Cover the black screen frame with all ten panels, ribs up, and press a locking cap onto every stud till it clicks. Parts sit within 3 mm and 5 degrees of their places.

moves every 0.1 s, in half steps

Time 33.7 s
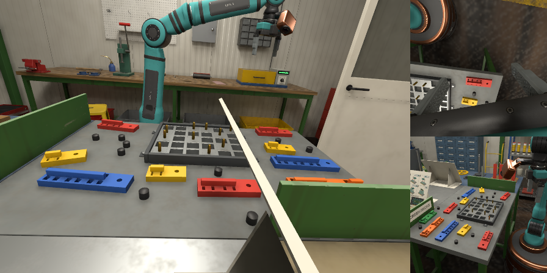C523 R570495499500600500591500541110

R497498502
R498504494
R500516486500498500484
R503542463500488500500
R509572440500474500484
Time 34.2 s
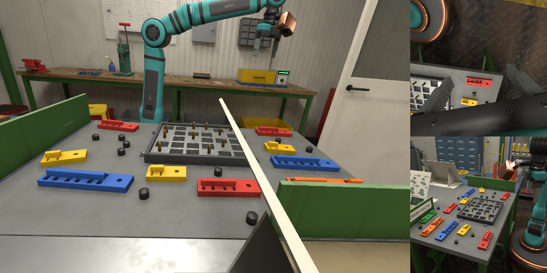C523 R571497497500600500591500542094

R512600417500452500500
R515618404500434500483
R516628395499420498500
R517632392499414498484
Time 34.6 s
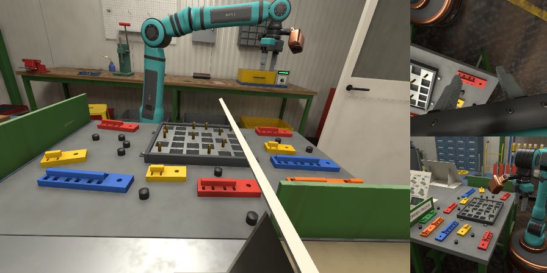C523 R573514484499600501575500566061

R517634390499410498500
R517634390499408498484
R517636390499408498500
R517636390499408498500
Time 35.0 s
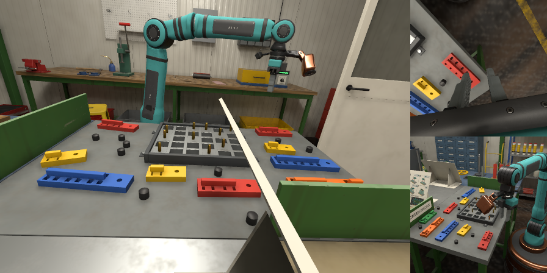C523 R576534467500600500537500593029

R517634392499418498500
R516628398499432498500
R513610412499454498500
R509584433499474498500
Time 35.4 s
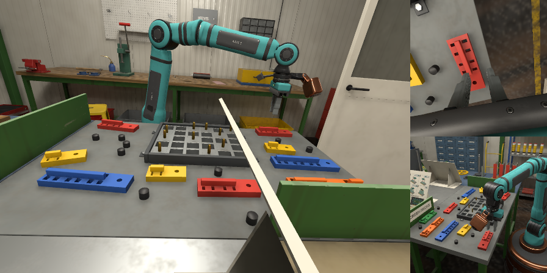C523 R579554451500600500499500600029

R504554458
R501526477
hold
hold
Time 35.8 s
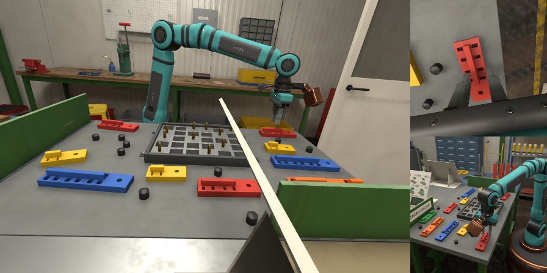C523 R580561446500600500494500600029

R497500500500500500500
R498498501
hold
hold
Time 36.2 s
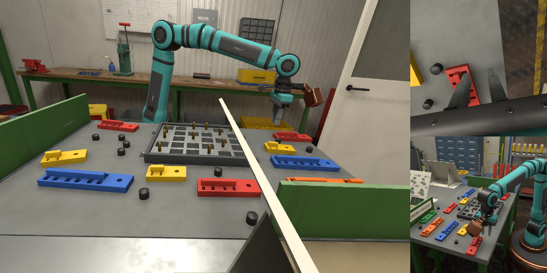C523 R580561446500600500494500600029

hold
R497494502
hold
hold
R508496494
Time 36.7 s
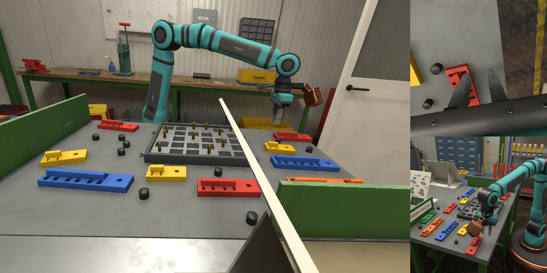C523 R580561446500600500494500600029

R521496485
R545496470500498500500
R564498459
R576504451
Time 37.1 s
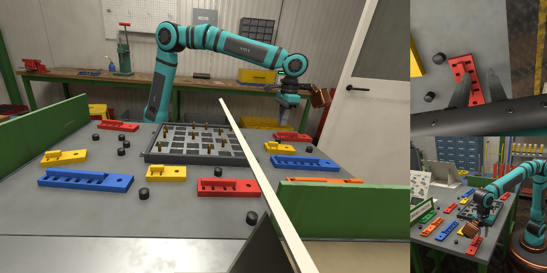C523 R587561442500600500493500600029

R576510451
R558522461
R537532476499498498500
R516538488
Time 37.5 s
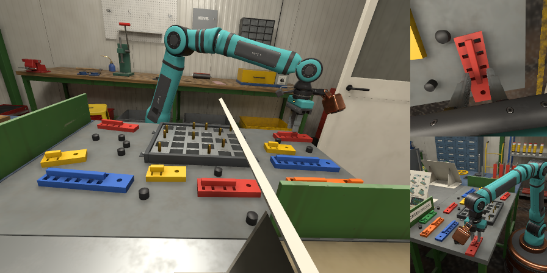C523 R596564436500600500493500600029

R505534497
R502526499
R500514500500500500500
hold
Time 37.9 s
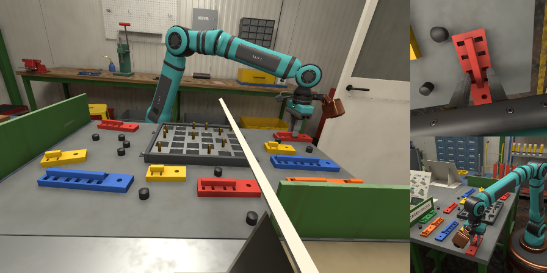C523 R597569435500600500492500600029

R498500501500500500471
hold
hold
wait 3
R498480501
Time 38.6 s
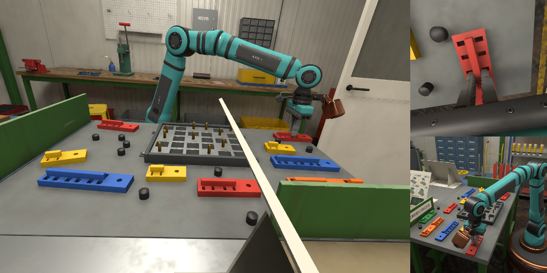C523 R597569435500600500492500600011

R496458501
R483420500
R461390501
R420392498
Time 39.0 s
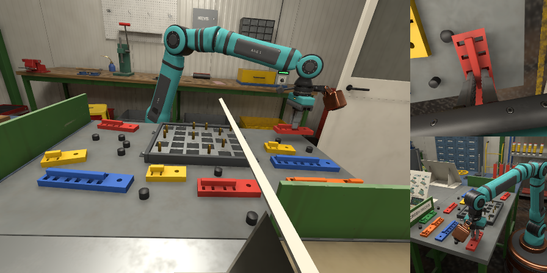C523 R594558435500600500492500600011

R377412496
R342446495500502500500
R322472491
R316486493
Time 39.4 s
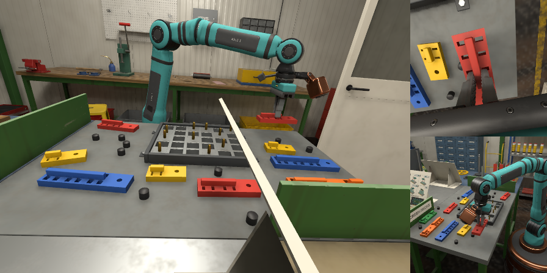C523 R572550434501600500493500600011

R313494493
R312496494498502501500
R312498494
R312498494
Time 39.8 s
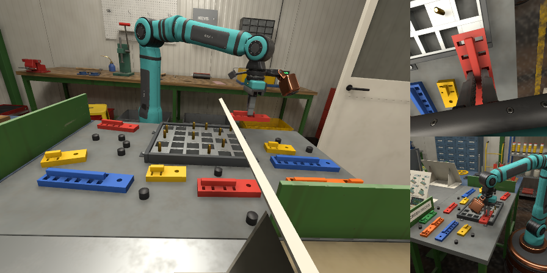C523 R544550433501600500494500600011

R312498494501502502500
R312498494
R311498492
R312498494498502501500
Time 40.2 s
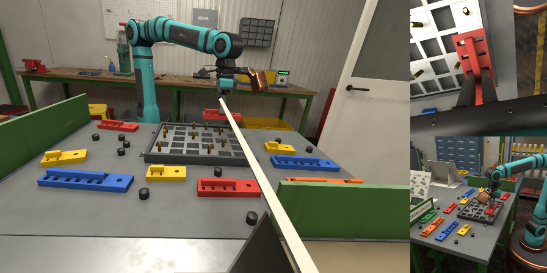C523 R517550432501600501494499600011

R313498493498502501500
R319502494
R331508493
R364518496
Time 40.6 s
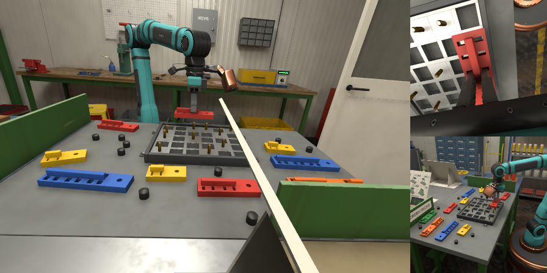C523 R490550431501600500495500600011

R403524498
R444520498
hold
hold
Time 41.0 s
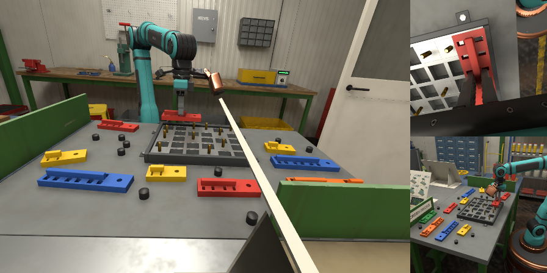C523 R481554430500600500495500600011

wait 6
R500498503
hold
hold
R500508500
R500516500
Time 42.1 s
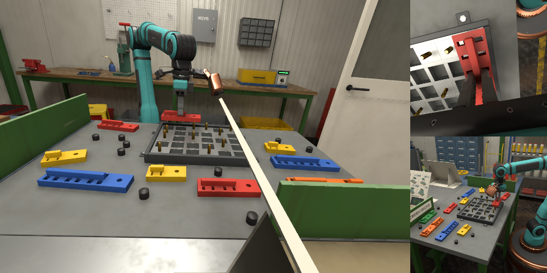C523 R481554430500600500495500600011

R500524500
R501526502
R500526503
R500524503
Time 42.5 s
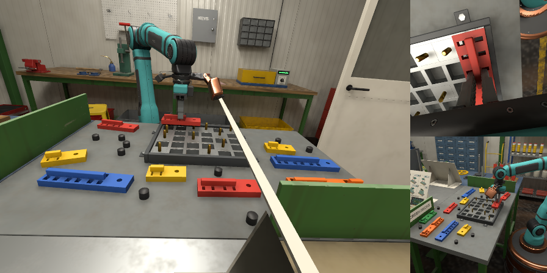C523 R481558430500600500495500600011

R498524501
R498522501
R498520501
R500518503
